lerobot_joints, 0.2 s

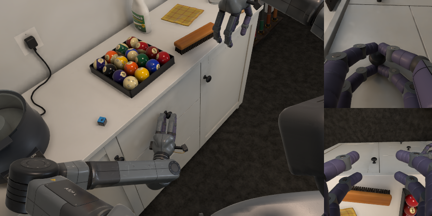R joints 107 8 -97 47 106 -98 -95, 792 -59 373, 0 0 -100, -71 71 0, 64, tips 22 -42 176, 22 41 176, -22 41 176, -22 -41 176. L joints 74 58 -122 115 128 64 -50, 675 196 83, 98 -21 0, 0 0 -100, 0, tips 22 8 175, 22 -8 176, -22 -8 174, -22 8 174. Torso joints 432. Camera -29 173 952, 66 4 -75, -5 -99 -10
{"right_j1.pos": 107.3, "right_j2.pos": 7.7, "right_j3.pos": -96.9, "right_j4.pos": 47.3, "right_j5.pos": 105.8, "right_j6.pos": -98.1, "right_j7.pos": -95.4, "right_grip.pos": 42, "right_thumb_x.pos": 22.1, "right_thumb_y.pos": -41.6, "right_thumb_z.pos": 175.7, "right_index_x.pos": 22.1, "right_index_y.pos": 41.2, "right_index_z.pos": 176.2, "right_middle_x.pos": -22.1, "right_middle_y.pos": 41.2, "right_middle_z.pos": 176.2, "right_ring_x.pos": -22.1, "right_ring_y.pos": -41.2, "right_ring_z.pos": 176.2, "left_j1.pos": 74.1, "left_j2.pos": 57.8, "left_j3.pos": -121.8, "left_j4.pos": 115.3, "left_j5.pos": 128.4, "left_j6.pos": 64.5, "left_j7.pos": -50.4, "left_grip.pos": 0, "left_thumb_x.pos": 22.1, "left_thumb_y.pos": 7.7, "left_thumb_z.pos": 175.4, "left_index_x.pos": 22.1, "left_index_y.pos": -8.5, "left_index_z.pos": 175.9, "left_middle_x.pos": -22.1, "left_middle_y.pos": -7.7, "left_middle_z.pos": 174.4, "left_ring_x.pos": -22.1, "left_ring_y.pos": 7.8, "left_ring_z.pos": 174.4, "t1.pos": 432.2}

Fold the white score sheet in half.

{"right_j1.pos": 107.4, "right_j2.pos": 8.1, "right_j3.pos": -96.9, "right_j4.pos": 47.8, "right_j5.pos": 105.8, "right_j6.pos": -98.1, "right_j7.pos": -95.3, "right_grip.pos": 42, "right_thumb_x.pos": 22.1, "right_thumb_y.pos": -42.0, "right_thumb_z.pos": 175.8, "right_index_x.pos": 22.1, "right_index_y.pos": 41.6, "right_index_z.pos": 176.2, "right_middle_x.pos": -22.1, "right_middle_y.pos": 41.6, "right_middle_z.pos": 176.2, "right_ring_x.pos": -22.1, "right_ring_y.pos": -41.5, "right_ring_z.pos": 176.2, "left_j1.pos": 73.7, "left_j2.pos": 57.6, "left_j3.pos": -121.6, "left_j4.pos": 116.3, "left_j5.pos": 128.5, "left_j6.pos": 65.3, "left_j7.pos": -51.5, "left_grip.pos": 0, "left_thumb_x.pos": 22.1, "left_thumb_y.pos": 5.6, "left_thumb_z.pos": 174.5, "left_index_x.pos": 22.1, "left_index_y.pos": -5.3, "left_index_z.pos": 174.7, "left_middle_x.pos": -22.1, "left_middle_y.pos": -6.1, "left_middle_z.pos": 174.5, "left_ring_x.pos": -22.1, "left_ring_y.pos": 6.0, "left_ring_z.pos": 173.9, "t1.pos": 432.2}
